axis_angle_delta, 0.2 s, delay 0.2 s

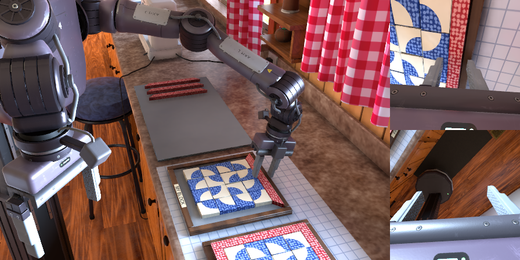R 470 -337 360, 0 0 -100, 0 -100 0, 110. L 584 278 43, -18 -16 -97, 72 65 -24, 40. Base. Camera 826 -625 762, -39 76 -53, 90 44 -2

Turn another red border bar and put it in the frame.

right position: -0.2 0.1 0.1; rotation: -0.70 -0.71 -0.10 0.1
left position: -5.0 3.9 4.2; rotation: 0.13 -0.11 0.98 9.0
base: 0.0 0.0 0.0
